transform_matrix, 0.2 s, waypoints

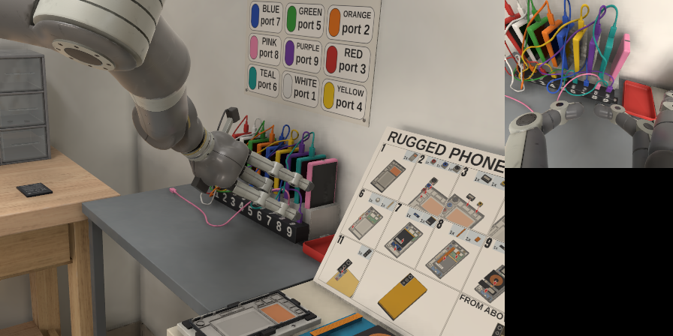R 627 -225 109, 78 -12 -62, -12 -99 4, 15, tips 0 -20 158, 30 124 157, 0 18 160, -30 124 157. Base. Camera -263 -810 473, 80 53 -29, 56 -83 4
matrix: 0.619 -0.122 0.776 0.627 -0.042 -0.992 -0.123 -0.225 0.784 0.044 -0.619 0.109; gripper: 0.015; thumb: 0.000 -0.020 0.158; index: 0.030 0.124 0.157; middle: 0.000 0.018 0.160; ring: -0.030 0.124 0.157
base: 0.000 0.000 0.000

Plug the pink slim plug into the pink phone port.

matrix: 0.669 0.117 0.734 0.615 0.128 -0.991 0.041 -0.212 0.732 0.067 -0.678 0.117; thumb: 0.000 -0.020 0.157; index: 0.030 0.124 0.158; middle: 0.000 0.018 0.161; ring: -0.030 0.125 0.157
